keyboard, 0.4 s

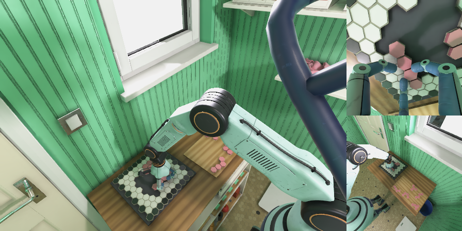R -125 842 489, 1 100 -2, 19 2 98, 33, tips 0 -25 132, 22 12 133, -20 10 132. Base. Camera 872, -6 65 75, 100 9 0

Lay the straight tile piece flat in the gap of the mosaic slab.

> f7 k1 e1 x14 thumb 0 0 1
